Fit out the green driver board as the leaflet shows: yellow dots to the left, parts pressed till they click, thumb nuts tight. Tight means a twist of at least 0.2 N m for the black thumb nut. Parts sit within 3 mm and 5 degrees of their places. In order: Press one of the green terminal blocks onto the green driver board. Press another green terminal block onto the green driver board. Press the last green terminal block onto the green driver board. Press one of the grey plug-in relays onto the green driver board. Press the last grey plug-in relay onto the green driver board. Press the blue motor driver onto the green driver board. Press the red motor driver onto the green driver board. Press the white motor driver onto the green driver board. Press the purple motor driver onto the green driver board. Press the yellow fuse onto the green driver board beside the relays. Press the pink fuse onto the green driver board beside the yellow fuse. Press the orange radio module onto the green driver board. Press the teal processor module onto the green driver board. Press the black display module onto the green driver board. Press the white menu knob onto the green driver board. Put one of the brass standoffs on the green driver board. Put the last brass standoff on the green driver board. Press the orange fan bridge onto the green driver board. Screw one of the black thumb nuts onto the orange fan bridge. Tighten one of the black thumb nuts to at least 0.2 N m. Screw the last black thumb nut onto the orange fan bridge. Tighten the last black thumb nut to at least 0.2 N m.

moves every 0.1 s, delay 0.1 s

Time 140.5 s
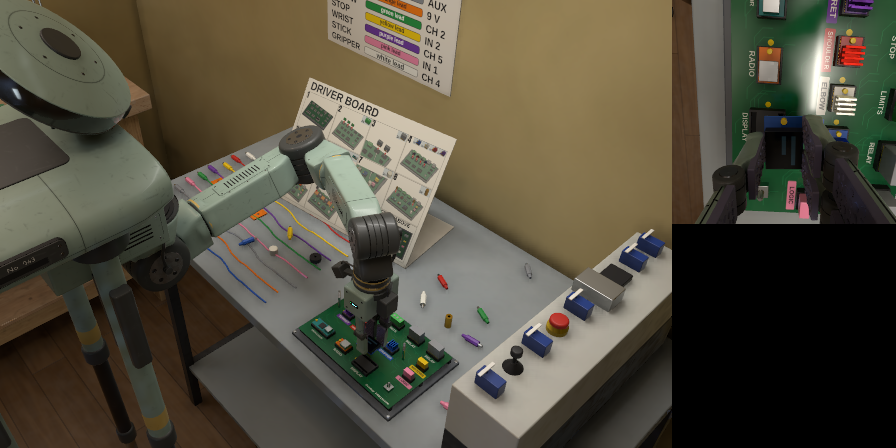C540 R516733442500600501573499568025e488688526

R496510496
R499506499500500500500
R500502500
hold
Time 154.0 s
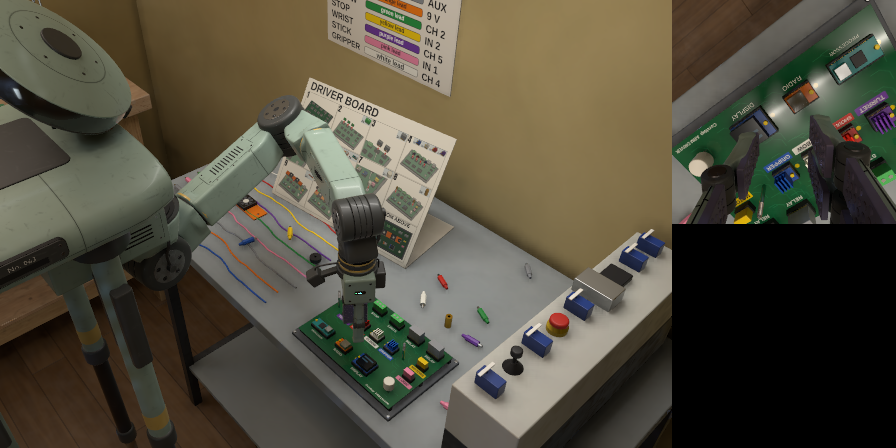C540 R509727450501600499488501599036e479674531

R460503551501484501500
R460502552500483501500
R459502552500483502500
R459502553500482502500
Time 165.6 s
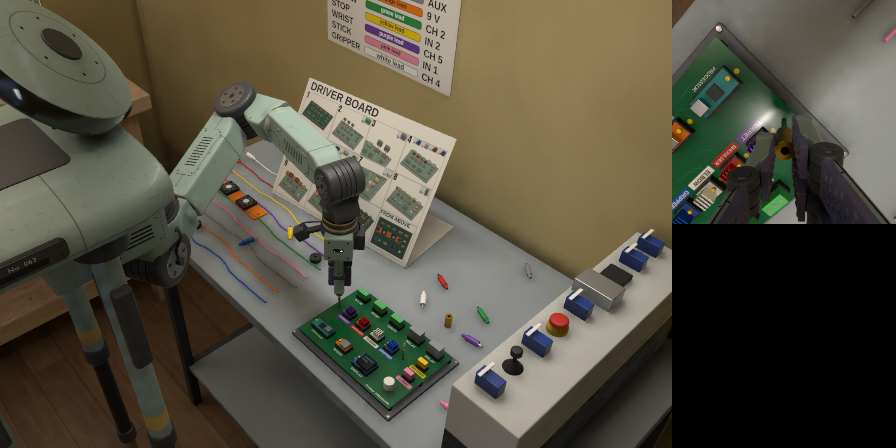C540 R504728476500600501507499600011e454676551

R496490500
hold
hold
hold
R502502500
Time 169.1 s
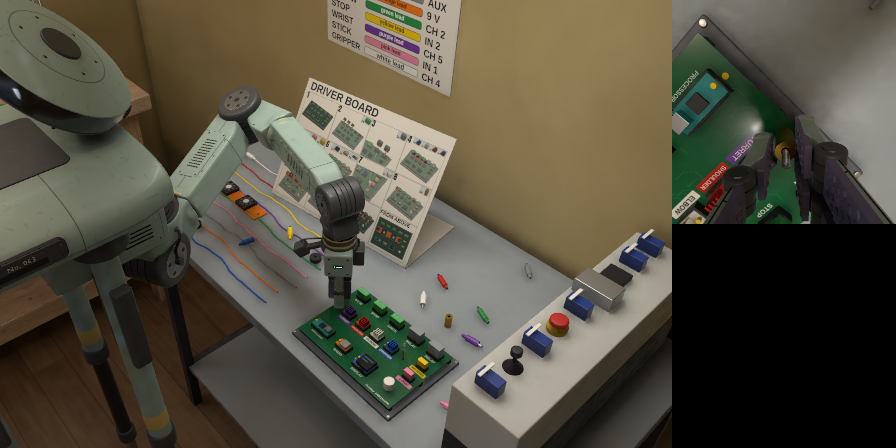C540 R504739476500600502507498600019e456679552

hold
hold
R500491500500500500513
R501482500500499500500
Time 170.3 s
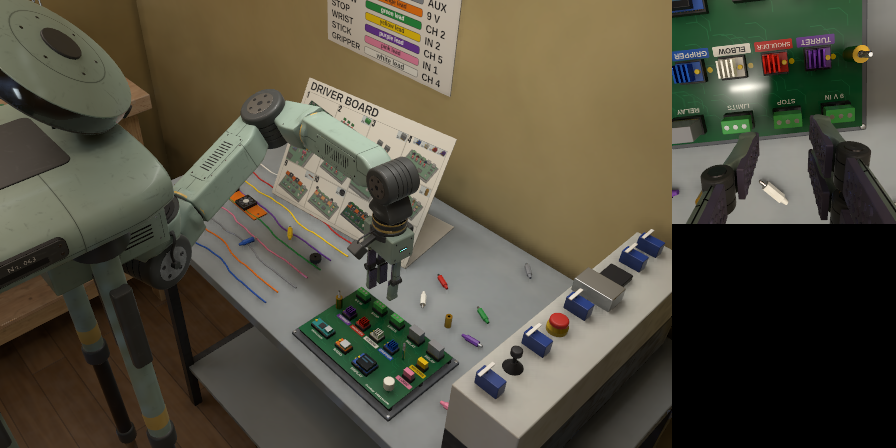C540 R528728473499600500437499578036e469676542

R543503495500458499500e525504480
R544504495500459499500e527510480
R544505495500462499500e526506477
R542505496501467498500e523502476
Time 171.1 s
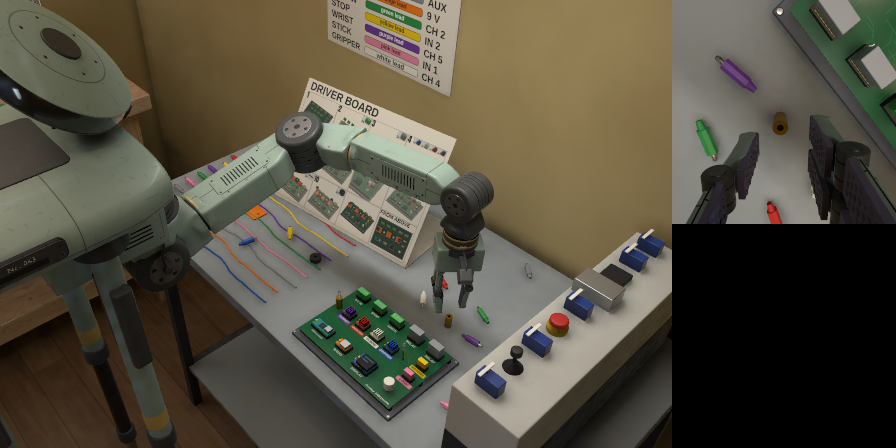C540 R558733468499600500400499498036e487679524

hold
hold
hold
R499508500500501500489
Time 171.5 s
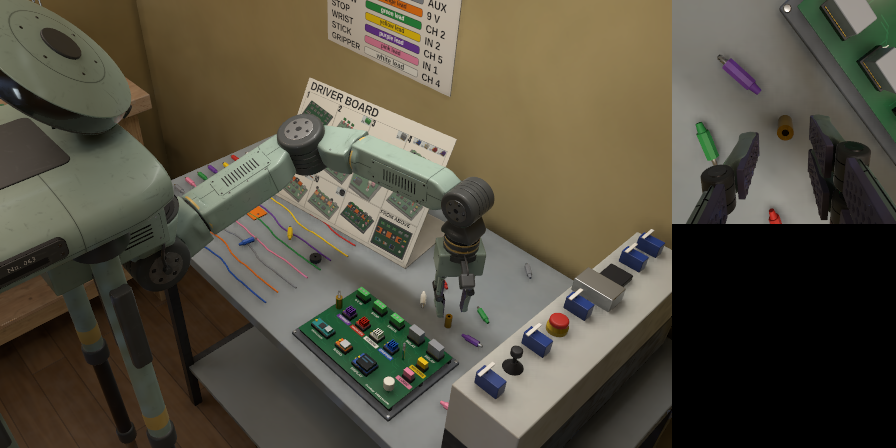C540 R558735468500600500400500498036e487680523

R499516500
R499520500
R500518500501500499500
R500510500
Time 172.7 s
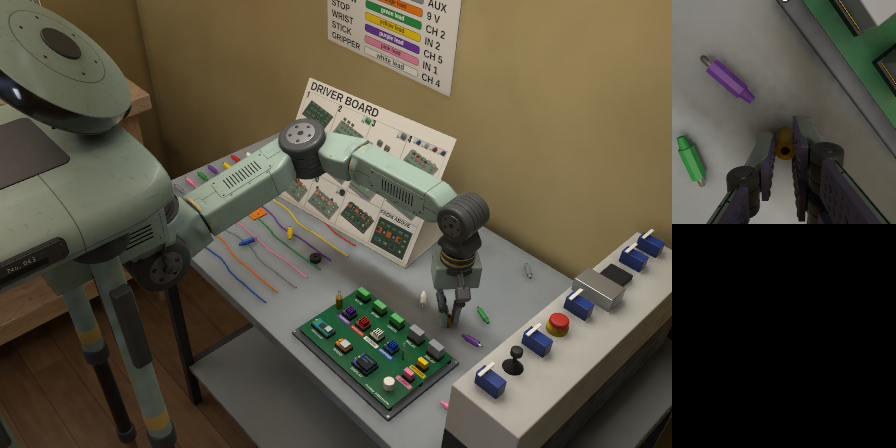C540 R558743468501600500400501498011e488684525

hold
hold
hold
hold
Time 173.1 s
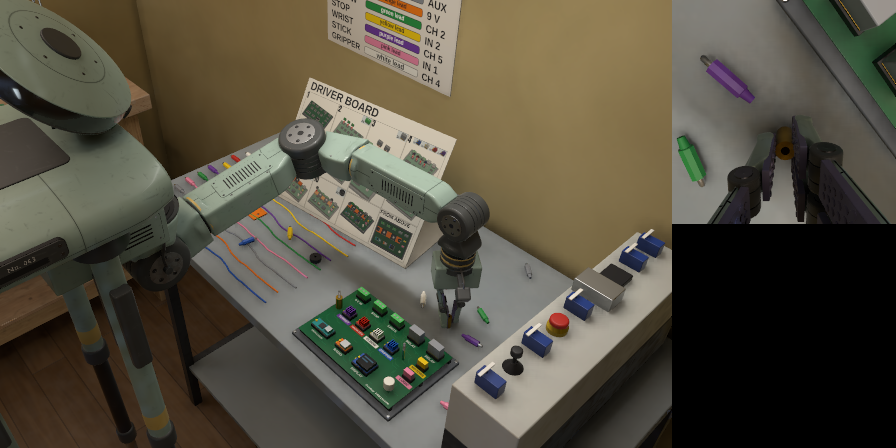C540 R558743468501600500400501498010e488684525

R498491498
R496482495500498500500
R490475488500486500500
R483473481500473501500
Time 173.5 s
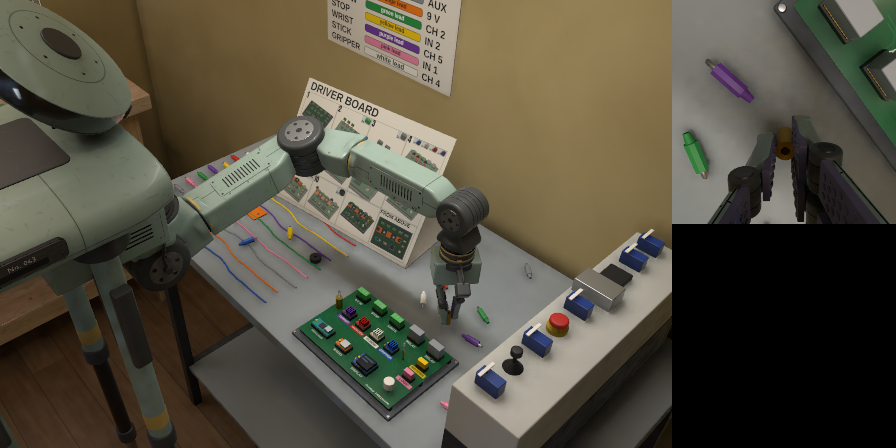C540 R557738466501600500400501495010e487682525

R480476476500464501500e498486494
R479480474500460501500e500490494
R478483474500458501500e502497495
R479484475500458500500e501495495
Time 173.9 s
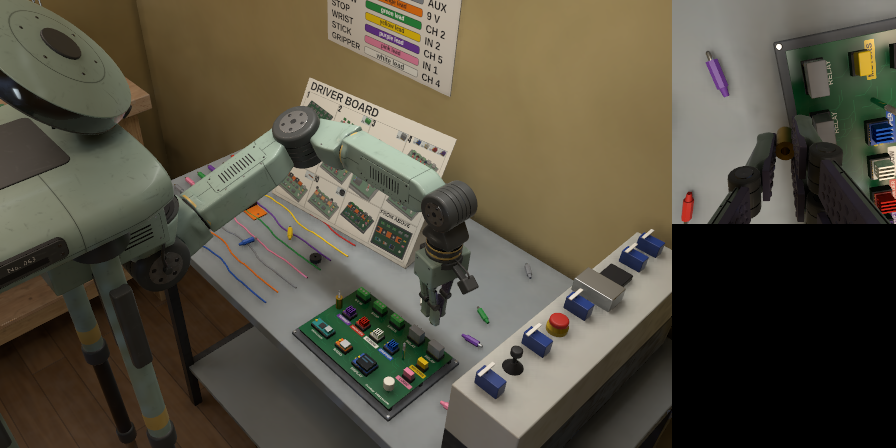C540 R548729457500600500417500444010e486675523

R478485475500460500500e502497495
R479487475499465500500e503498495
R481493478499474501500e503497494
R486500483500484501500e502496494
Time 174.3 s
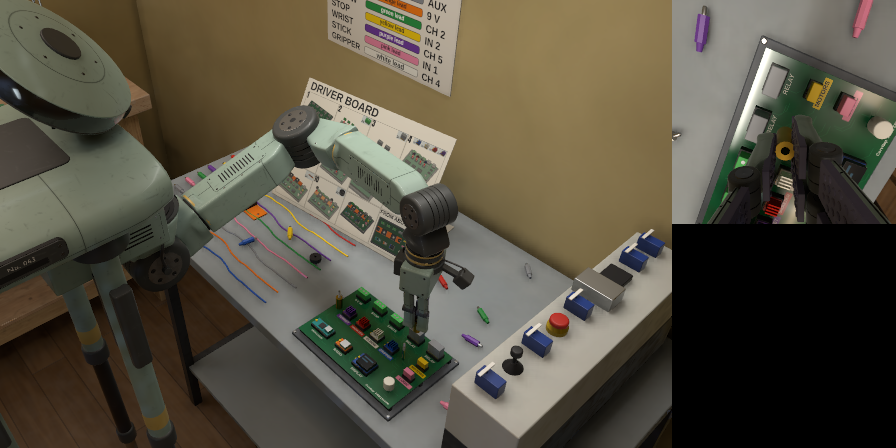C540 R538723446501600500459500409010e487674520

R492505489
R496508495500498500500
hold
hold
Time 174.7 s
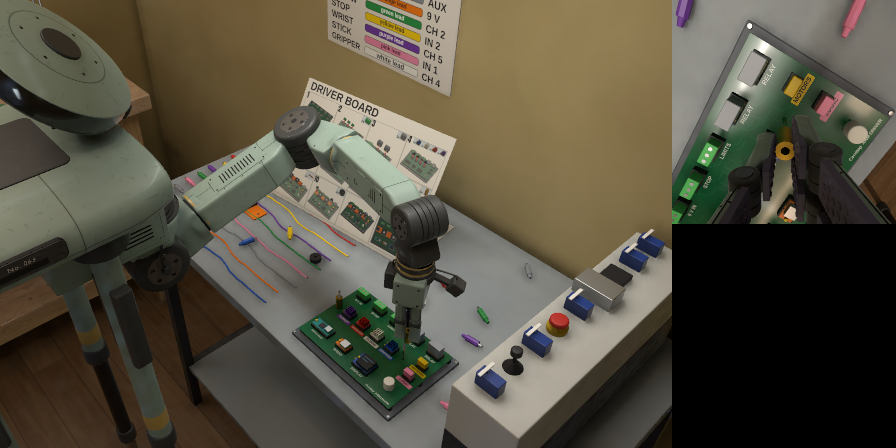C540 R534725442500600500468500405010e487673519

hold
hold
R499503501
R497505502
R497505502
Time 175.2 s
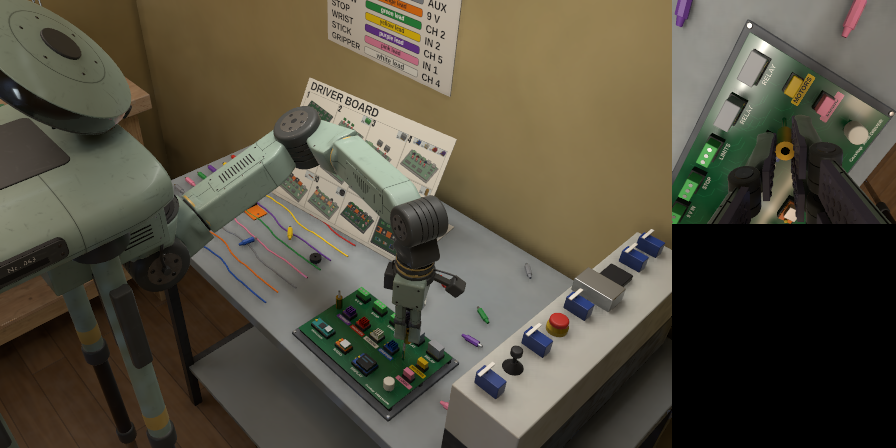C540 R534725443500600500468500405010e487673519

R497505501
R498507500
R500509500
R500508500
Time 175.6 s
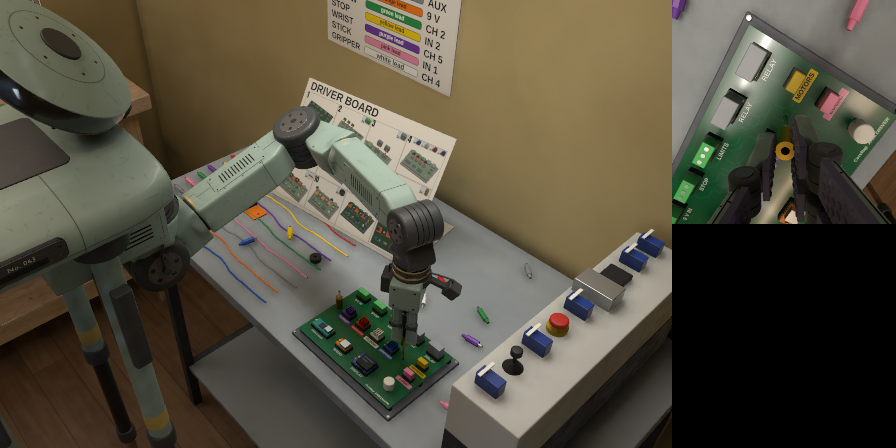C540 R533728443500600500468500405010e487674521

R500505500
R500502500
hold
hold
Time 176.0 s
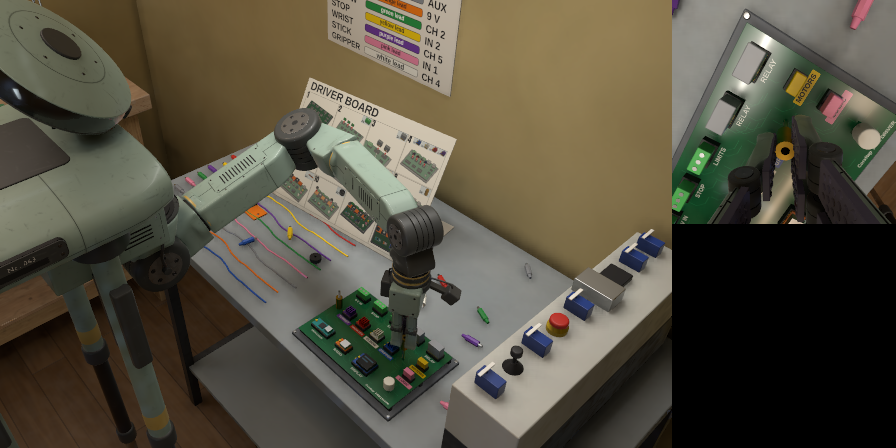C540 R533730443500600500468500405010e487675521

R500502500
R500503500
R500505500
R500506500
hold
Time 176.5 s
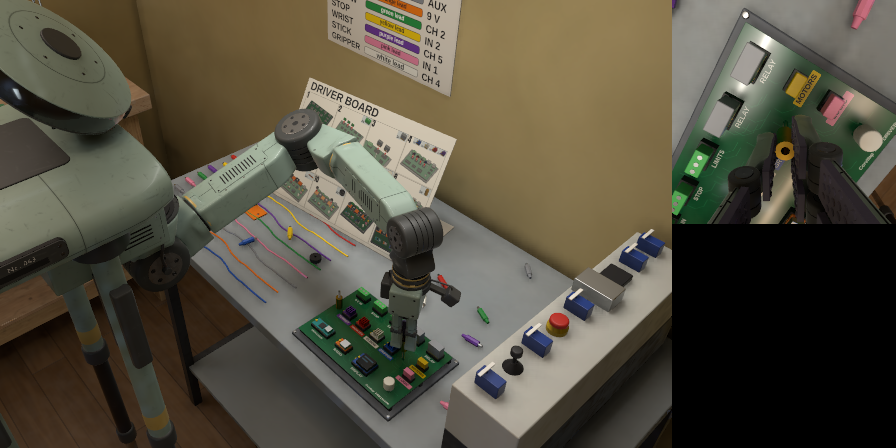C540 R533732443500600500468500405010e487676521

hold
hold
R500504500
R500509500
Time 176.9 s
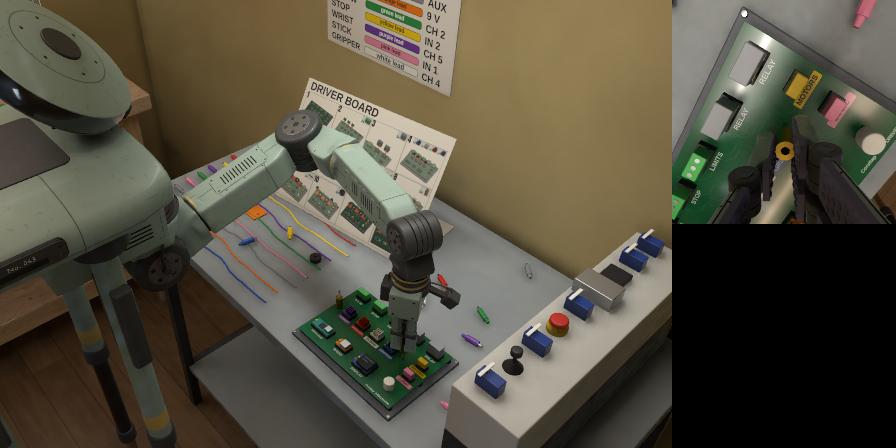C540 R533733443500600500468500405010e487676521

R500512500
R500511500
R500509500
R500507500
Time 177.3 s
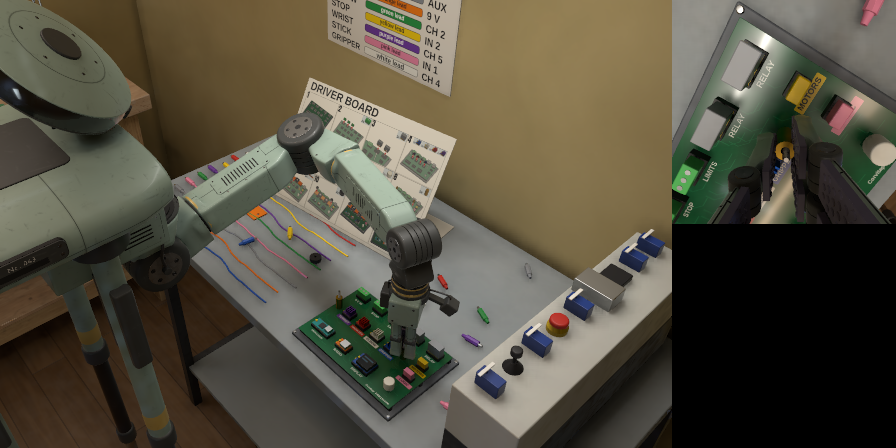C540 R533737443500600500468500405010e488678521

hold
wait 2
R500500500500500501513
hold
hold
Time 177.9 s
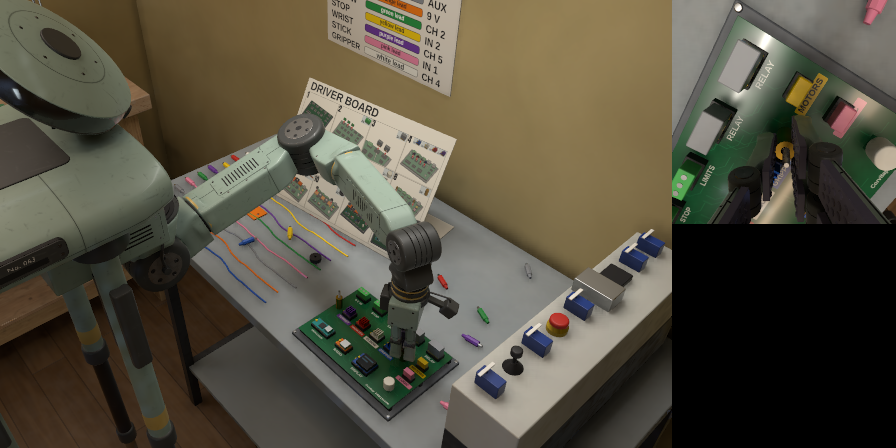C540 R533738443500600500468500405011e488679521

R500500500
hold
hold
R500491500
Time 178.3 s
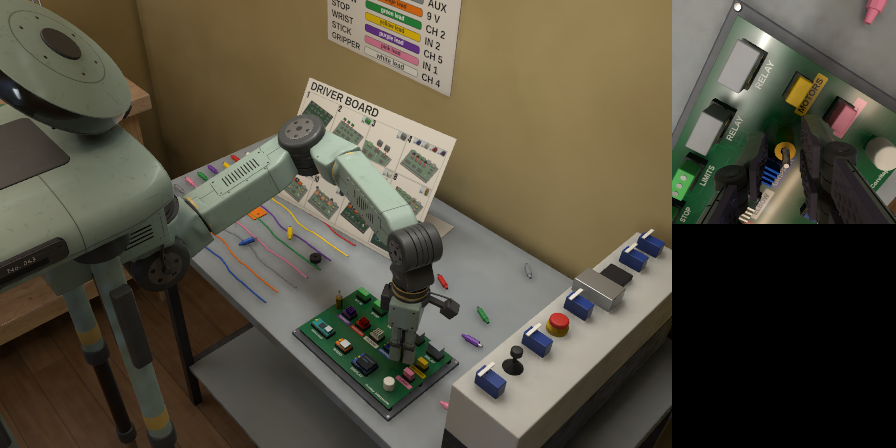C540 R533739443499600500468500405023e488679521

R500479500500500500539
R497465504500498499500
R492459510500495500500
R480469526500489500500e480496523
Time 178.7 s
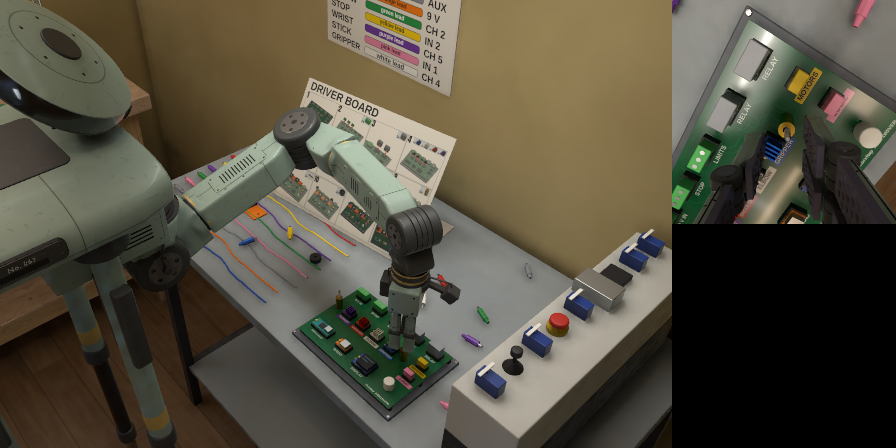C540 R532728444500600500470500405031e487675521

R469488541500483500500e470508539
R462500551500478500500e458506546
R461504550500476501500
R461505549500474501500
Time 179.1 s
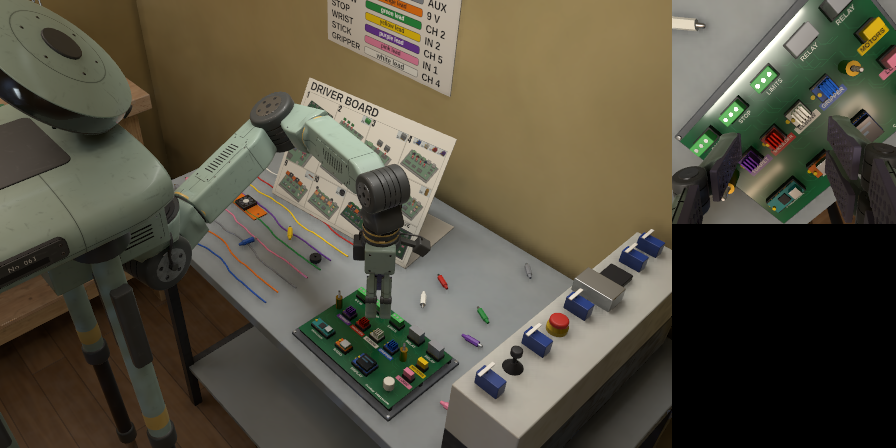C540 R520722463501600500496500400063e474674536

R460505551500473501500
R460505551500471501500
R460505551500469501500e434503525
R461505550500469501500e433505519
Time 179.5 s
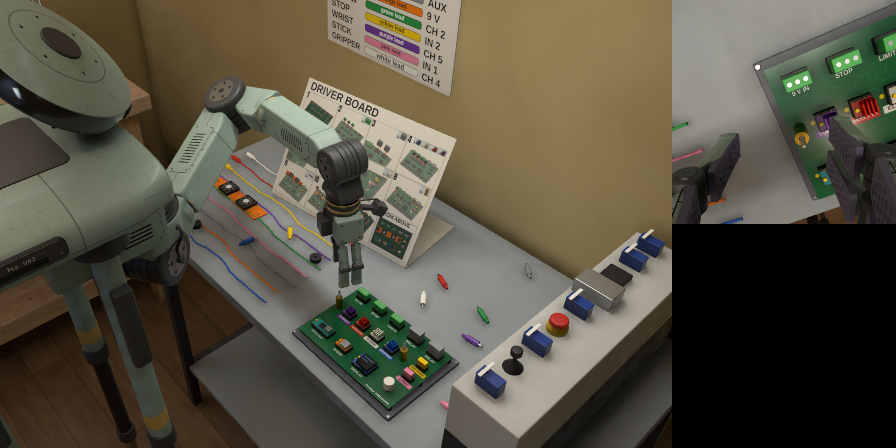C540 R504724485501600500537499407062e449674552

R460506551500468501500e429505513
R460506551500467501500e428506507
R460505551500467501500
R460505551500467501500
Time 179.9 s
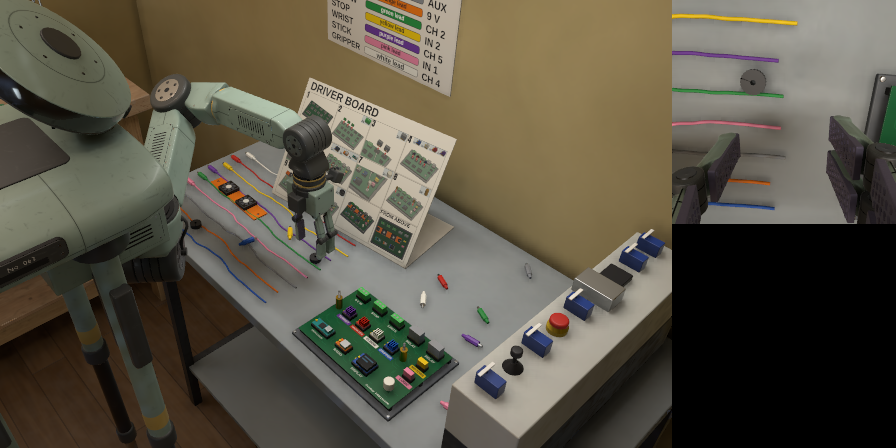C540 R488726507501600500575499434062e419677560

R460505550500467501500
R460505551500466501500
R460505551500467501500e441499476
R460505551501468501500e448499474
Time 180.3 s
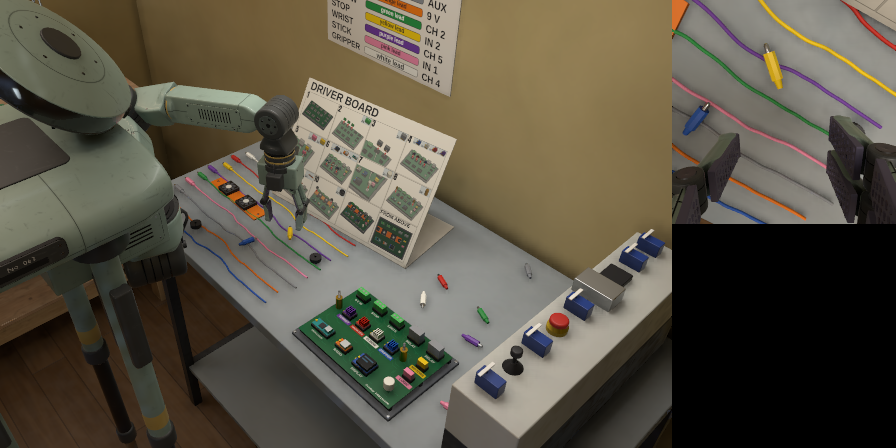C540 R473728530501600499597499478062e390679557

R461505550501469501500
R461505550500471501500
R460505552500472501500
R460505551501473501500
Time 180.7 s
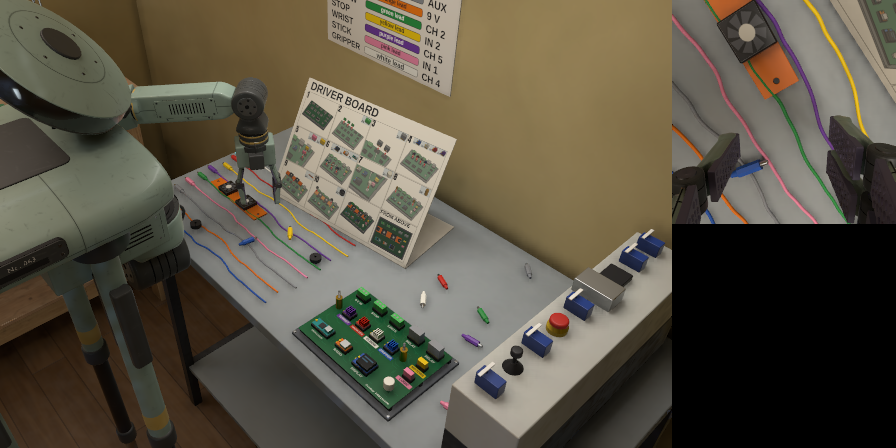C540 R457730552500600499598500521062e369680547

R460505551501474501500
R463505548501478500500
R465506545501481500500e488507491
R473510535501487501500e492509496
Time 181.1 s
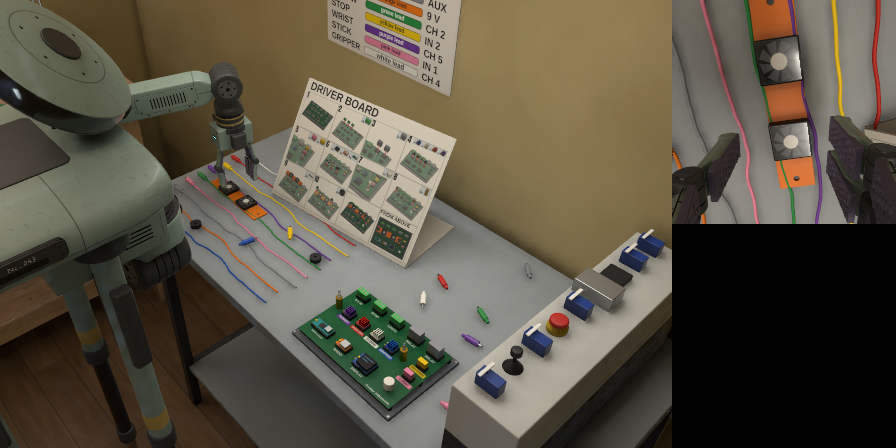C540 R440732576501600500582500557062e358683539

R483514522501493501500
R491515512501496501500
R497511504
R500506501
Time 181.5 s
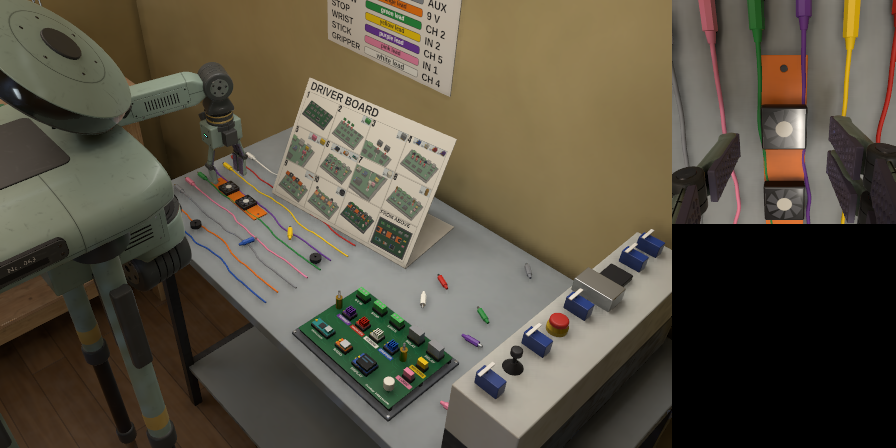C540 R435737582500600500578500563062e357685539

hold
hold
hold
R500508499500500499489
R500516499
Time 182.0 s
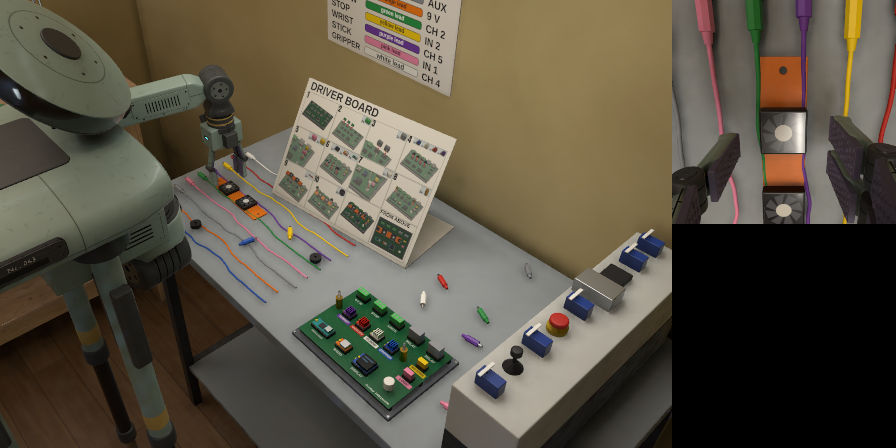C540 R435738583499600500578500563062e357686539

R500520500
R500519500
R500511500
hold
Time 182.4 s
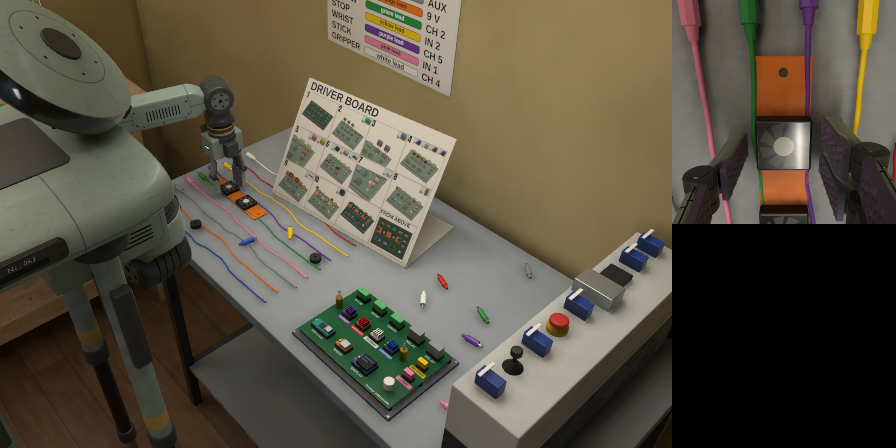C540 R435746582500600500578500563051e356690540

hold
R500500500500500500476
hold
hold
hold
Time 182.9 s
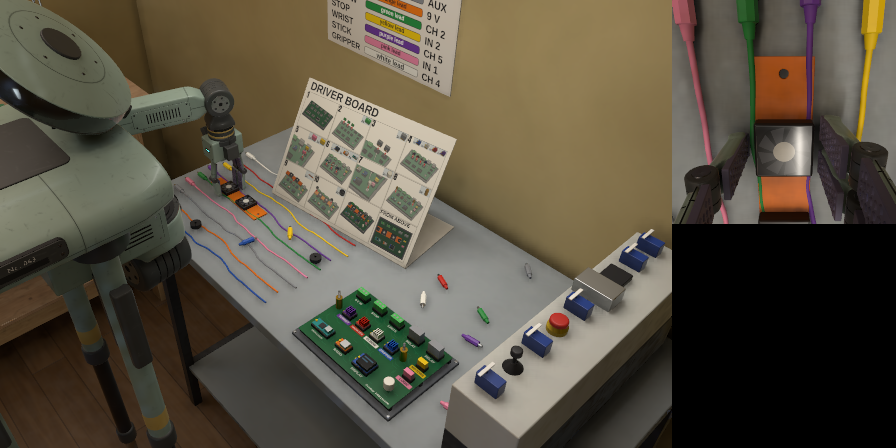C540 R435747582500600500578500563047e355690540

hold
hold
hold
hold
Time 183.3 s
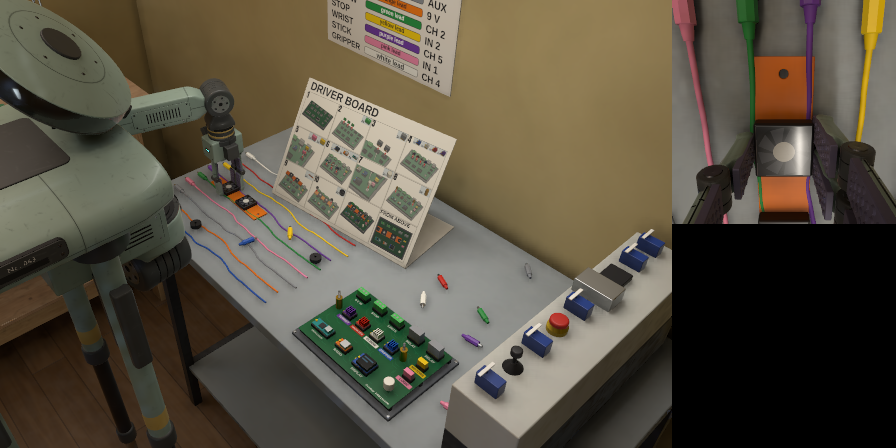C540 R435747582500600500578500563039e355690540

hold
hold
R501491498
R504482495500501500500
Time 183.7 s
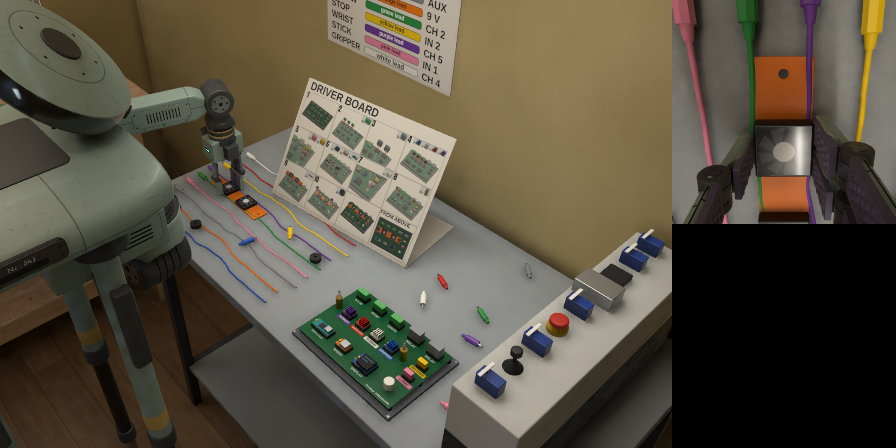C540 R435747582500600500578500563039e355689540

R511474485500506500500
R520473474499512500500
R529479463499519500500
R536488454499525500500
